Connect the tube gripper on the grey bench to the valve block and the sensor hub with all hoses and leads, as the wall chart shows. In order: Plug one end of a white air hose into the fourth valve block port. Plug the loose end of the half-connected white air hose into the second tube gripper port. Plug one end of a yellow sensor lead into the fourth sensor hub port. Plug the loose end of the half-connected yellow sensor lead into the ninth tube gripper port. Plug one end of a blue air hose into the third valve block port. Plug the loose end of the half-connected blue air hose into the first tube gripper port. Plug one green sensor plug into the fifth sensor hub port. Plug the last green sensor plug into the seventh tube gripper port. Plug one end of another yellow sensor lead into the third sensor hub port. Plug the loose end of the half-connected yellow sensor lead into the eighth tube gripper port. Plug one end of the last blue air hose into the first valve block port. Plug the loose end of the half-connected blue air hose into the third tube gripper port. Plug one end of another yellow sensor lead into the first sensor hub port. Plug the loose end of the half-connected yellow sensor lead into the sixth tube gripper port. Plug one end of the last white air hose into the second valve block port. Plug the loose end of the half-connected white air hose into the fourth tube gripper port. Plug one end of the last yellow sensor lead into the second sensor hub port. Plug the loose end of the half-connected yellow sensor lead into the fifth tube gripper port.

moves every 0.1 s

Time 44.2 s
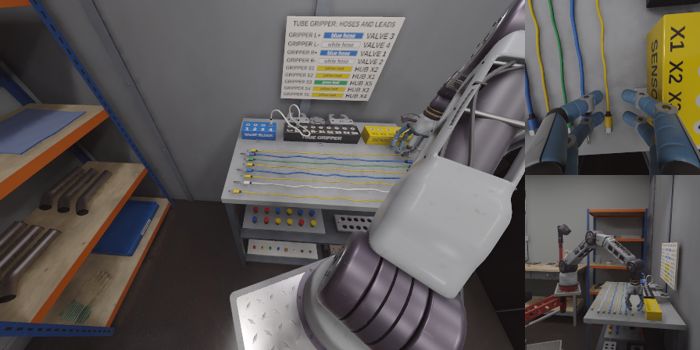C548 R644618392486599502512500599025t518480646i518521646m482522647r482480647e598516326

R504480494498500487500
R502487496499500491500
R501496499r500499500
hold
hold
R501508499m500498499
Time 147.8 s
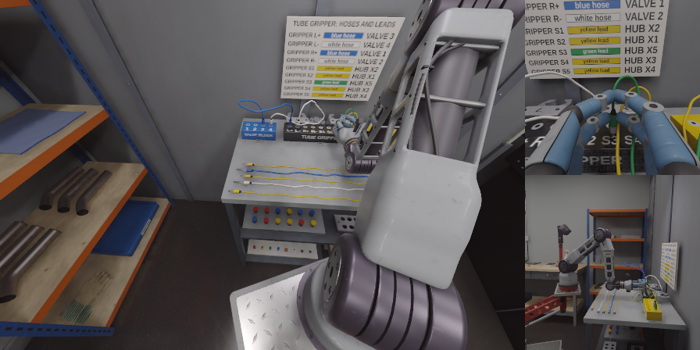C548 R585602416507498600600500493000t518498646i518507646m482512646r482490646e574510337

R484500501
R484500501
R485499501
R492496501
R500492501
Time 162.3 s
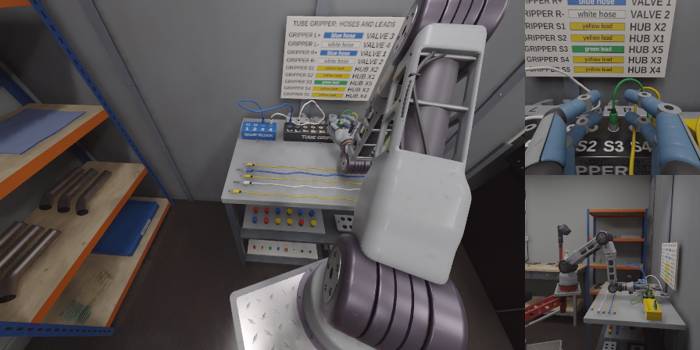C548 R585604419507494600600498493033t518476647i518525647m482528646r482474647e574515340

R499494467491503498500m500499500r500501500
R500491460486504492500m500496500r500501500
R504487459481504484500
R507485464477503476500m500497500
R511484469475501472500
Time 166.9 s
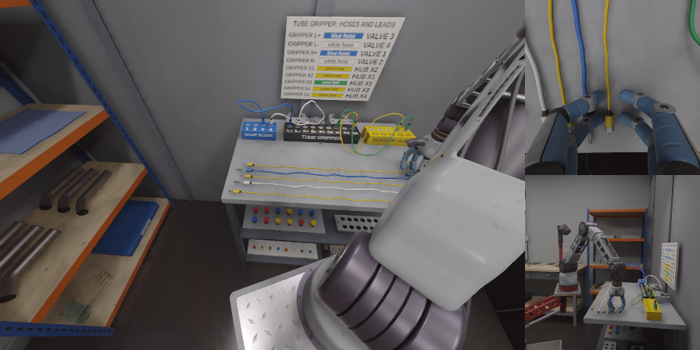C548 R643624366498600500507500600021t518481646i518518646m482518646r482480646e594501314

R500508500501500501500t500505500i500496500m500497501r500504501
hold
Rt500505501i500496501m500496501
Rt500504500i500496500m500496500
Rt500505500i500496500m500496500r500504500
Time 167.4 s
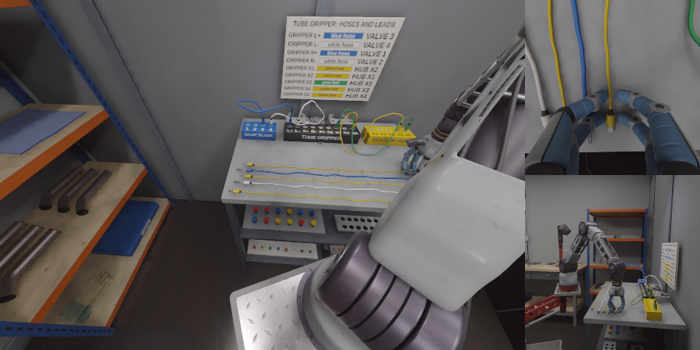C548 R643624366498600500507500600009t518488647i518513647m482514646r482482646e594501314

Rt500506500i500495500m500495500r500504500
Rt500505500i500495500
Rt500505500i500495500m500496501r500504501
Rt500505500i500495500m500501501r500499501
Rt500506499i500494499m500501500
Rt500503499i500493499
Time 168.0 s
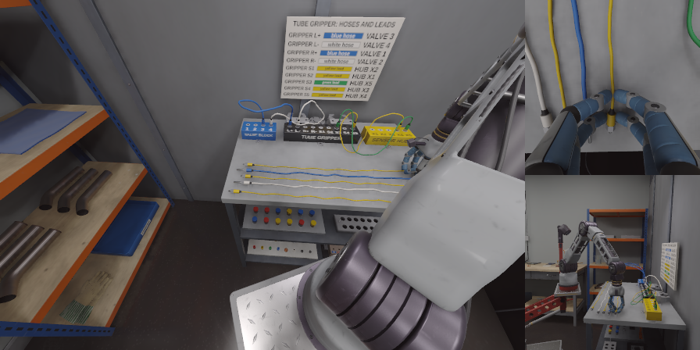C548 R644624366497600501507500600001t518493648i518510648m482512647r482484647e594501314

Rt500513494i500482492m500483493r500516494
Rt500524486i500467480m500468482r500532484
Rt500532478i500457467m500458470r500542472
Ri500458468m500460471r500540473
Rt500529480i500461470
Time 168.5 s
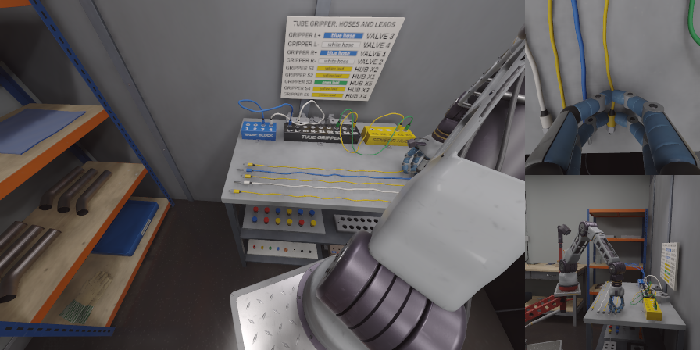C548 R644624366497600501507500600000t518495646i518505645m482509645r482487645e594501314

Ri500462471m500460472
hold
hold
Rr500539474
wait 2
R499503500
R499495500
R499484501501500501500
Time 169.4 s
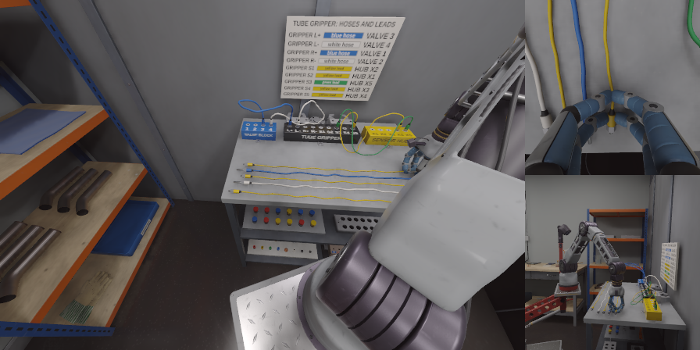C548 R643624366497600500507500600000t518495646i518505645m482510645r482487645e594500313

R500471503503500503500
R501466507509501508500
R501467512517502514500
R502471516523503518500
R502476519525503520500
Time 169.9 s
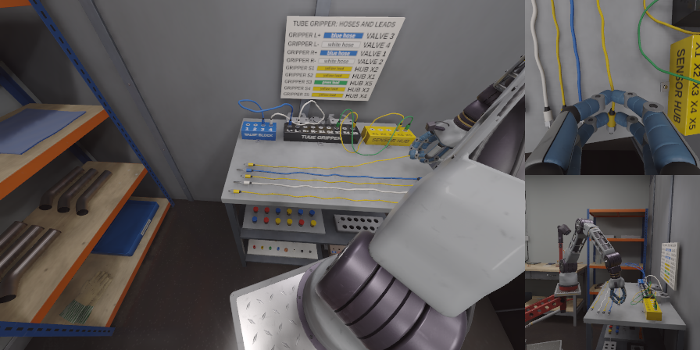C548 R643608371480596521511481597000t518495646i518505645m482510645r482487645e595496306

R502480520524504521500
R501484520524504521500
R502486521524506521500
R501489521523507522500
R501491522521509523500
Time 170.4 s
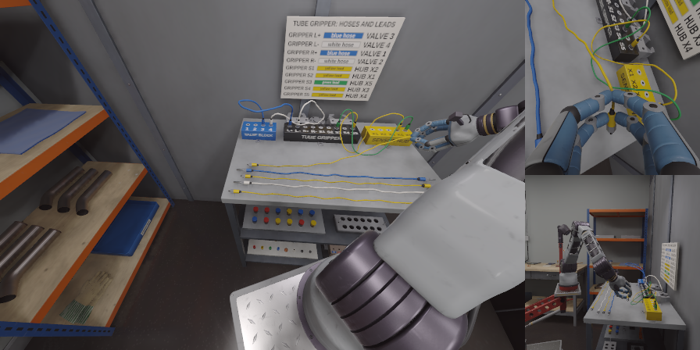C548 R643599383454567559533451581000t518494647i518505645m482510645r482487645e606503303

R500493522520511523500
R500494522518513523500
R500495522517515524500
R499496524515516524500
R499497524514518523500
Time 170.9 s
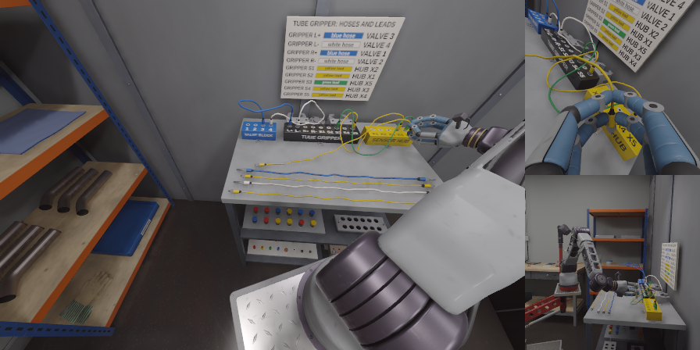C548 R643594395453525585569451553000t518495646i518505645m482509645r482487645e614513305

R498499525511519523500
R498500525509520523500
R497501526507521523500
R498502526505522522500
R498503526503522520500
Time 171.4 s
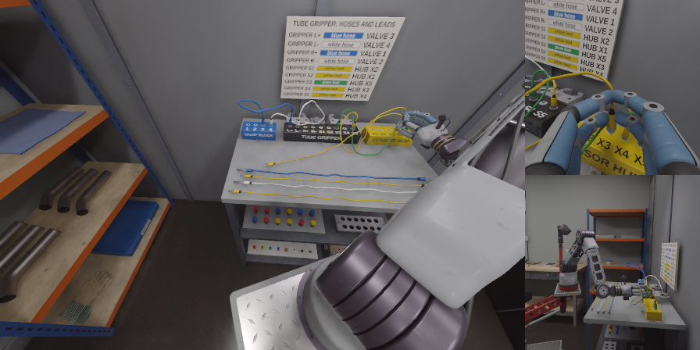C548 R643593409482498598596480517000t518495646i518505645m482509645r482487645e611517313

R498505524501520517500
R498506521500515512500
R500507518499510508500
R500505512499506505500
R500502505
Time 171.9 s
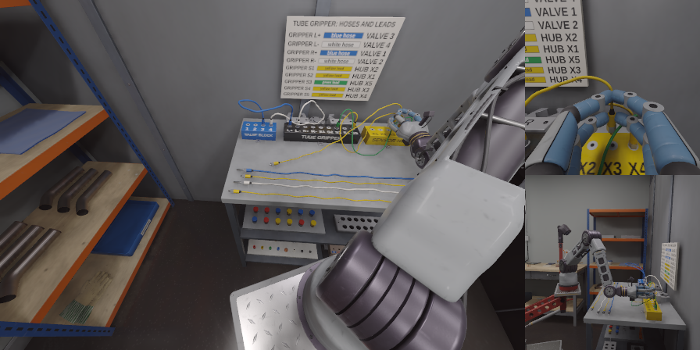C548 R644596418507497600600500493000t518495646i518505645m482509645r482487645e604517321

hold
hold
R498506503501500497500
R497511504501500495500
R497514503501500496500
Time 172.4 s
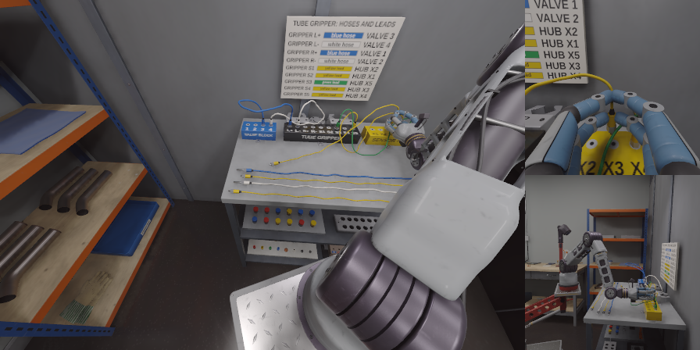C548 R643599420507496600600496493000t518495646i518505645m482509645r482487645e604519323

R500510501
R502508499
R503504497
R502505497
R501505499
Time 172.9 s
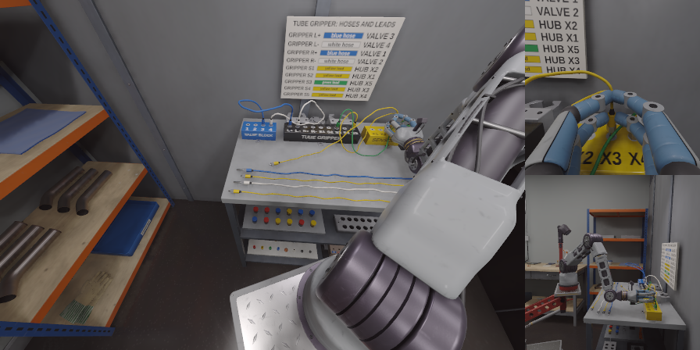C548 R644602419507496600600495493000t518495646i518505645m482509645r482487645e606522324

hold
hold
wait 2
R500504501
R500507501
R500510500
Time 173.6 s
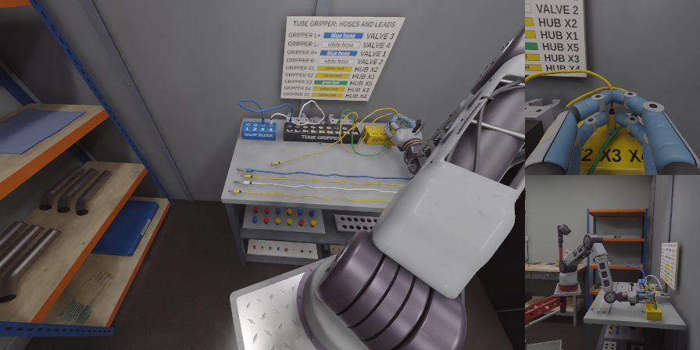C548 R644603419507495600600495493000t518495646i518505645m482509645r482487645e607523324

R500512500
R500514500
R499515500
hold
R500511501
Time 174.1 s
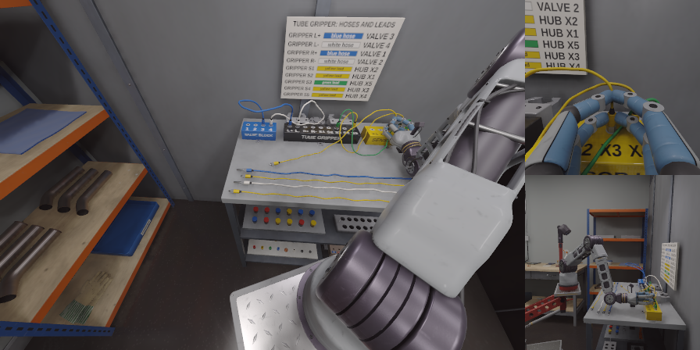C548 R644605419507494600600495493000t518495646i518505645m482509645r482487645e608525325

hold
hold
R500507501
R499503501
R500500501
R500498501
